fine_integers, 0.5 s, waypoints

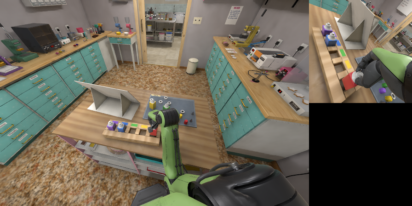R 446 -117 153, 0 0 -100, 98 17 0, 15, tips 14 29 124, 24 58 125, 5 60 125, -10 44 56. Base. Head -17 46. Camera 127 -24 682, 66 -21 -72, -30 -95 0
44588,-11713,15263,20193,24051,49,1493,1356,2917,12442,2371,5805,12519,541,6015,12527,-1005,4361,5555,0,0,0,-3014,8006

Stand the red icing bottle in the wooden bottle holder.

44578,-11495,14141,20250,23971,17,31,1501,4705,11876,2222,5065,12244,580,5022,12145,-1004,4369,5557,0,0,0,-3008,8004
